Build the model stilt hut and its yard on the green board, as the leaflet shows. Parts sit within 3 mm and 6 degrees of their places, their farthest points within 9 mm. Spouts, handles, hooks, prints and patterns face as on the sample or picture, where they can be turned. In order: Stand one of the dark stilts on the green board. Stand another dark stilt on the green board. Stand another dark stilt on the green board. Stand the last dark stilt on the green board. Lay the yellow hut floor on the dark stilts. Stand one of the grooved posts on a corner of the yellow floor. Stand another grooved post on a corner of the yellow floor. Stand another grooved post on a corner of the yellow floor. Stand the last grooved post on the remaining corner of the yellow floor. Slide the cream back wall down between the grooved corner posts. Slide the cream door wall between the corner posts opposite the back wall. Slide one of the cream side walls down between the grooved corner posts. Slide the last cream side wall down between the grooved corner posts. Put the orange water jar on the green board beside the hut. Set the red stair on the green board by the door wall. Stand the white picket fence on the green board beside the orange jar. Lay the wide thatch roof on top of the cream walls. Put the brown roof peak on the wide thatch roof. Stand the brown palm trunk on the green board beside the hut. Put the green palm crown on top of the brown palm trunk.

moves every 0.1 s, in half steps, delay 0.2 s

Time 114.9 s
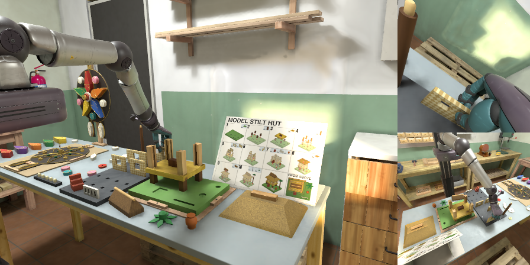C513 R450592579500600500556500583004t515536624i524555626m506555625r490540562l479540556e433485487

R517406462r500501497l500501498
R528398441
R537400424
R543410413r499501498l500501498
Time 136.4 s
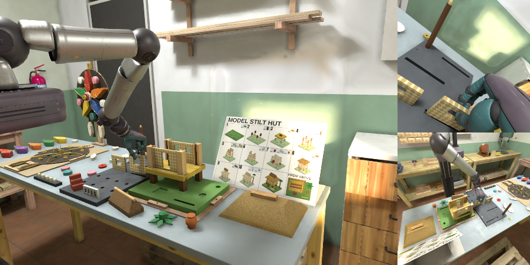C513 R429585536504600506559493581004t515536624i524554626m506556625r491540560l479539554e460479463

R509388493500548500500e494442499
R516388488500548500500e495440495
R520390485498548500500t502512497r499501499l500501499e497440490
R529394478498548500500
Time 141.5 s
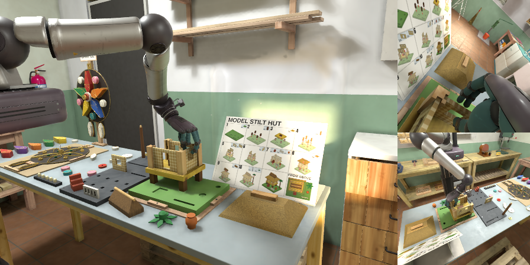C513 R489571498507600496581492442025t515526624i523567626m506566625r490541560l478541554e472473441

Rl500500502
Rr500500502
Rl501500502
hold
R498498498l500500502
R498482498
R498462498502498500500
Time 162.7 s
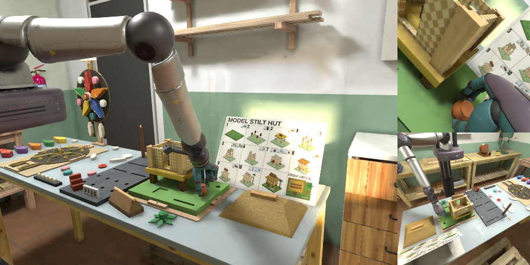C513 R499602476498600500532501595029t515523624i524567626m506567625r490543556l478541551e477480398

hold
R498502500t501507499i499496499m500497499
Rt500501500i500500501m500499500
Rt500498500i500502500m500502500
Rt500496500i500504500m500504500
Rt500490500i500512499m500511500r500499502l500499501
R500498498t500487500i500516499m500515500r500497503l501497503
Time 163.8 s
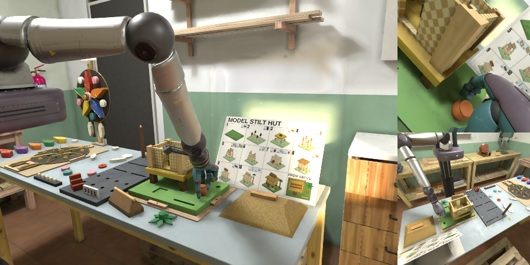C513 R499601476498600500532501595059t515510624i524583625m506583625r490541560l478539555e477481398

R496406499501506504500r500500502
R496388501503510505500r500500502
R490374503505512507500r500500502l500500502
R483368504505514507500r500500502
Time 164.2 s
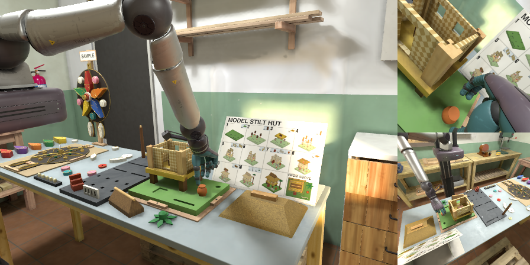C513 R499585476497600501535501594058t515510625i524583625m506584625r490541563l479539557e476464398

R471368506505512507500r500500502l500500502
R456376508505512507500
R429400516505512507500r500499501
R404432521503514507500
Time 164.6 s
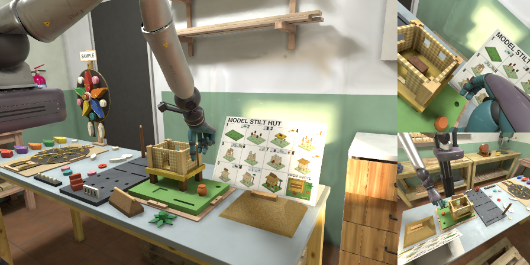C513 R495563477493600504542499591058t515510625i524584625m506584625r490541565l479539559e470444397

R383472528503514507500e477448535
R375504529503514507500e494480540
R370526530505514507500e510510542
R370532530505512507500
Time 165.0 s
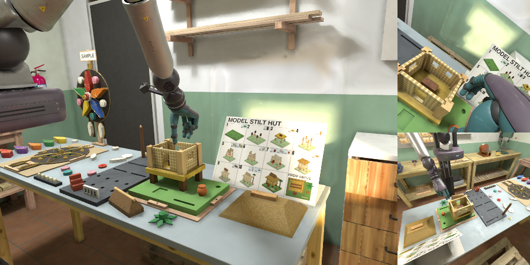C513 R480554481491599507548498588058t515510625i524584625m506584625r490540566l479539560e465433400

R369534530505512507500
R369532530505512507500
R369534530505514507500
R369532530505514507500e528570577
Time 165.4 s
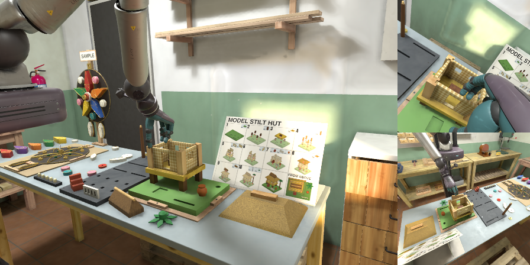C513 R458559486488599510555498584058t515510625i524584625m506584625r490540566l479539560e467435408

R369534530505514507500e526584587
R369534530505514507500e521596596
R369534530505514507500e513604605
R370532532503512507500e501612609
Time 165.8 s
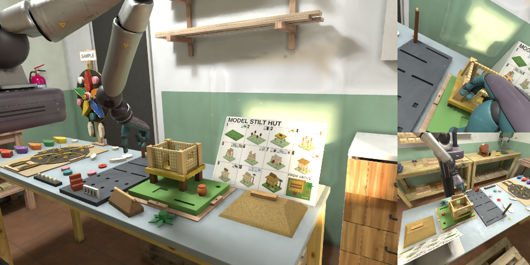C513 R434565492484598515562498578058t515510625i524584625m506584625r490540566l479539560e472450425

R370532530503514507500
R370532530503514507500
R369534530505514507500
R369534530505514507500e441628615
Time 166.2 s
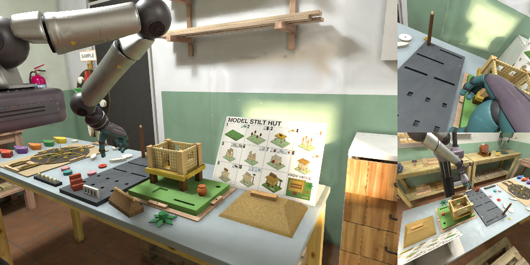C513 R412570497482597518568499573058t515510625i524584625m506584625r490540566l479539560e471469444

R369536528505512507500e429628605
R373538528505514507500e418624595
R379552525505512505500e409618586
R392566523505514505500
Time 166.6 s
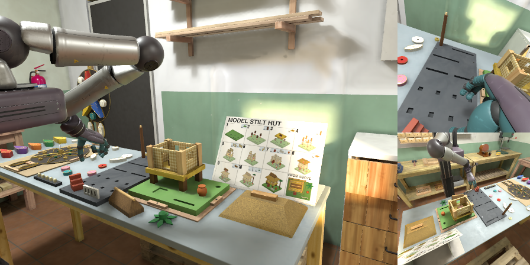C513 R392575502480595522573500568058t515510625i524584625m506584625r490540566l479539560e463485458

R423572515503510505500
R454566510503508505500
R481544503
R494522499502502502500
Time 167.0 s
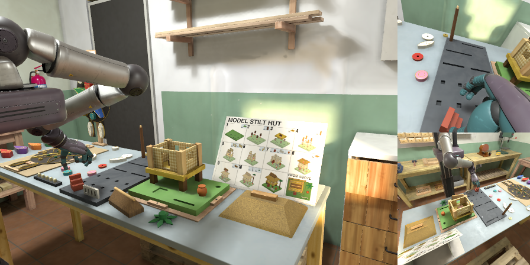C513 R375586506479594526578501562058t515510625i524584625m506584625r490540566l479539560e447506472

hold
hold
hold
hold
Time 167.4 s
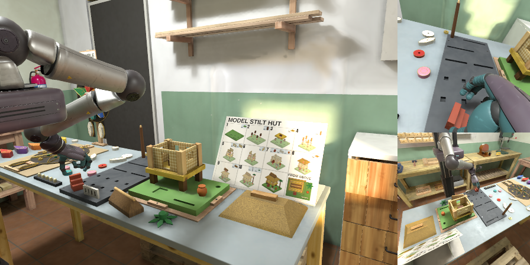C513 R374589506478594527579501561058t515510625i524584625m506584625r490540566l479539560e445508472

hold
hold
R502502498
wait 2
Rt500499500i500501501m500499500
Rt500495500i498507501m499489497
Rt500487500i495514500m499468479
Rt500481499i494515499m500463461
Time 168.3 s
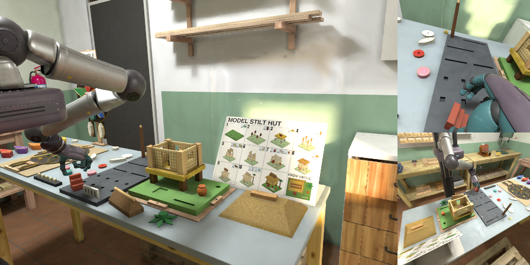C513 R374589506478594527579501561059t515510625i524584625m506584625r490540566l479539560e446508472

Rt500483498i493514498m501475457
Ri496509498m501491475
Ri498504499m501498491
Rm500500495
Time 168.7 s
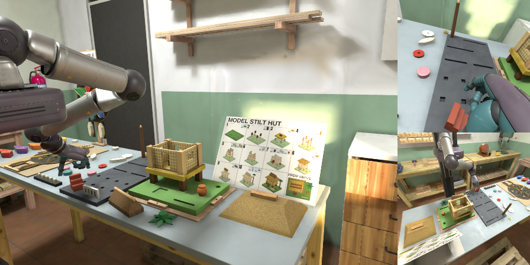C513 R374589506478594527579501561067t515492624i517602625m505545587r490540566l479539560e446508472

hold
R500506500t500516502i500489502
R500518500500502498500
R500530500t500514501i500487501
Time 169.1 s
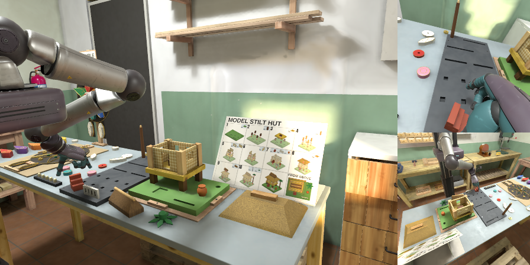C513 R374589506478594527579501561072t515488623i515606624m506544575r490540566l479539560e446508472

R500538498t500509500i500489500
R500540498t500503499i500490499e493524493
R500540498t500504500i500497500
R500538498t500500499
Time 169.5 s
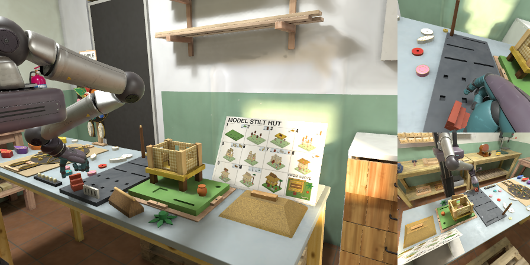C513 R374593506479594527579500561046t515506625i515590626m506544575r490540566l479539560e444510472

R500538498t500510500i500491500m500500498r500500499l500500499
R500530498t500502500i500497500m501500500r500501500l501500500
R500520498t501513499i501487499m500500499r500501499l500500499
Rt500497500i500503500m500500501r500500501l500500501
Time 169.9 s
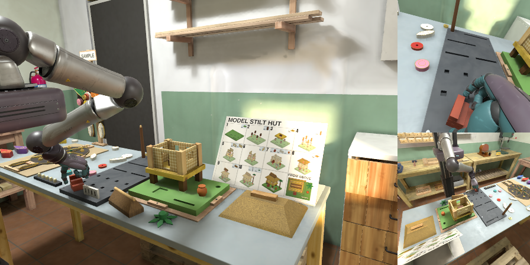C513 R374599506479594527579500561039t515510624i515584626m506544574r490540566l479539559e443513471

hold
Ri499507500
hold
Rt500506500i500495500
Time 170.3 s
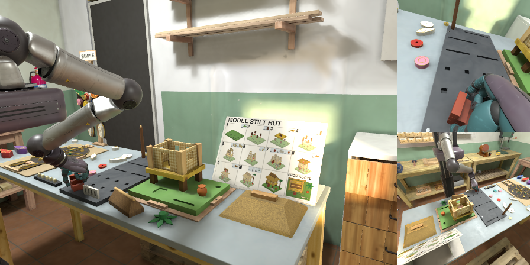C513 R374602506479594527579500561034t515513624i515581626m506544574r490540566l478539560e442514471

Ri500495500
Ri500495500
Rt500504500i500495500
Rt500503500i500495500
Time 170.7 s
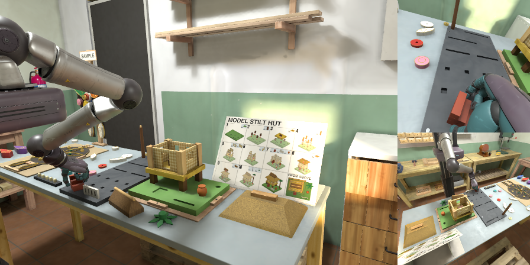C513 R374602506479594527579500561032t515515625i515579625m506544574r490540566l478539560e442514471

Rt500504500i500495500
Rt500504500i500495500
Rt500500499i500499500
Rt500505499i500494499m500500499r500500499l500500499
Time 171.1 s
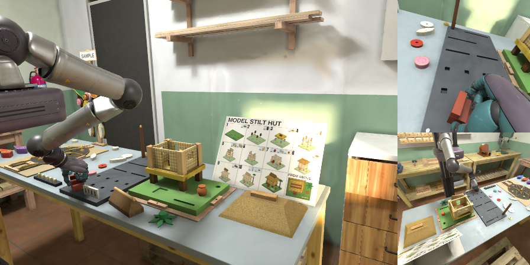C513 R374601506479594527579500561025t515519625i515574626m506544574r490540566l478539560e442514471

Rt501511498i501489498m500500497r500500497l501500497
R500498498500502500500t501515498i502486497
R500482498500506500500m500500497r500500497l501501497
R507460497500512500500t501515497i502485497m500500497r500500497l501500497
R531440492502524500500m500500497r500500497l501500498
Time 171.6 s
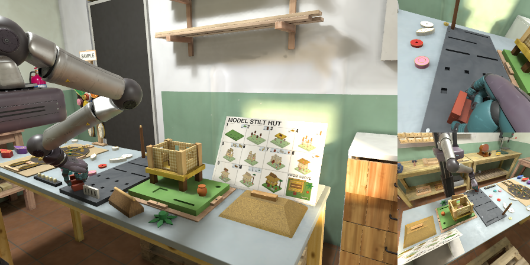C513 R374601506479594527580500560023t515520624i516572625m506544572r490540564l479539557e442514471

R559430484502534500500m500500497r500500497l500500498e543482470
R590440476500542500500m500500497r500500497l500500498e559482452
R609454473500546500500e565484439
R619476470500548500500m500500497r500501498l500501498e566484431
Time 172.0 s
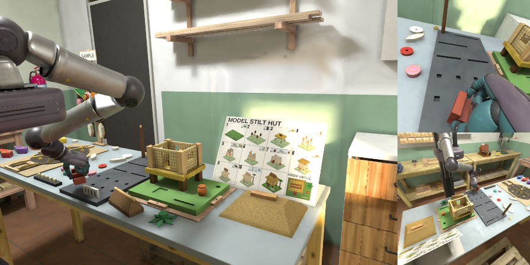C513 R378593505483594529586500551022t515521624i516572626m506544568r490540560l479539555e446512470

R623488471500548500500e563486424
R625498471500548500500
R625504471500548500500m500501498r499501499l500501499
R626508469500550500500
